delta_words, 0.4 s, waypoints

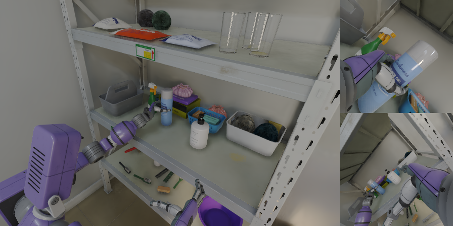R 30 545 406, -42 13 90, 90 -8 43, 96, tips 15 -36 107, 21 129 107, 4 130 108, -13 130 105. L -4 580 1052, 95 7 31, 30 14 -94, 69, tips 15 -5 124, 21 -89 125, 4 -89 125, -12 -88 121. Camera 1661, 1 51 86, 100 -3 0

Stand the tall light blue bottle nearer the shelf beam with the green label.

R right 0t500500500i500501500m500500500r500500500 L right 0 tipaway 0 close 6t500500500i500505500m500508500r500508500
